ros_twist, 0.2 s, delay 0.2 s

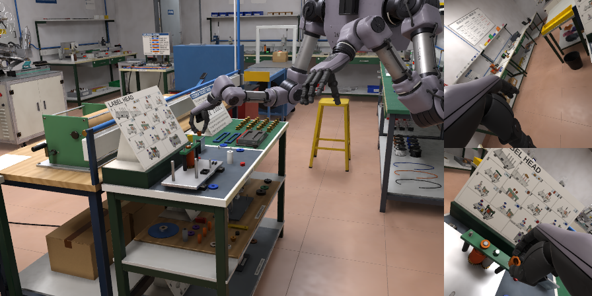R 498 -425 972, 2 -3 -100, 64 -77 4, 16, tips 15 32 124, 22 64 125, 5 62 125, -12 43 56, -28 40 51. L 438 230 1196, 13 16 -98, -99 11 -12, 96, tips 15 12 123, 26 -105 124, 5 -106 125, -16 -106 122, -40 -102 103. Base. Camera 1271 1083 1424, -48 -82 -30, -86 51 -2

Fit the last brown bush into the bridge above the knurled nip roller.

right_twist: {linear: {x: 0.025, y: -0.004, z: -0.007}, angular: {x: 0.01, y: -0.02, z: 0.00}}
right_gripper: {position: 0.001}
right_thumb: {thumb_x: 0.000, thumb_y: 0.000, thumb_z: 0.000}
right_index: {index_x: 0.000, index_y: 0.000, index_z: 0.000}
right_middle: {middle_x: 0.000, middle_y: 0.000, middle_z: 0.000}
right_ring: {ring_x: 0.000, ring_y: 0.000, ring_z: 0.000}
right_little: {little_x: 0.000, little_y: 0.000, little_z: 0.000}
left_twist: {linear: {x: 0.000, y: 0.000, z: 0.000}, angular: {x: 0.00, y: 0.00, z: 0.00}}
left_gripper: {position: 0.096}
left_thumb: {thumb_x: 0.000, thumb_y: 0.000, thumb_z: 0.000}
left_index: {index_x: 0.000, index_y: 0.000, index_z: 0.000}
left_middle: {middle_x: 0.000, middle_y: 0.000, middle_z: 0.000}
left_ring: {ring_x: 0.000, ring_y: 0.000, ring_z: 0.000}
left_little: {little_x: 0.000, little_y: 0.000, little_z: 0.000}
cmd_vel: {linear: {x: 0.000, y: 0.000}, angular: {z: 0.00}}
